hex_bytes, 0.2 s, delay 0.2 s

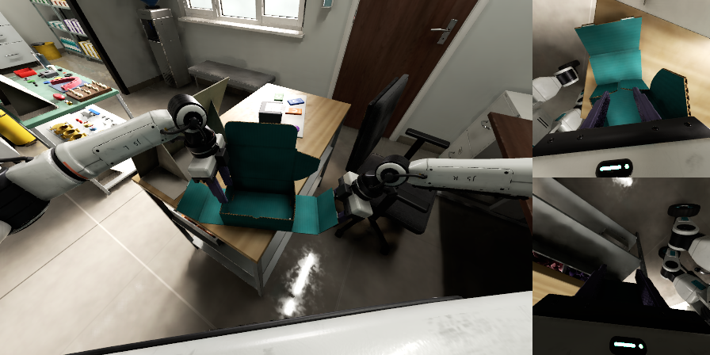R 187 538 287, -41 91 4, -10 0 -99, 68. L -125 443 322, 11 99 0, 11 -1 99, 55. Base. Head -7 50. Camera 1330, 0 76 65, 100 0 0

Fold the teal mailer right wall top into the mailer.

7A680177C8228177F5788800800800800800800908800800800800800
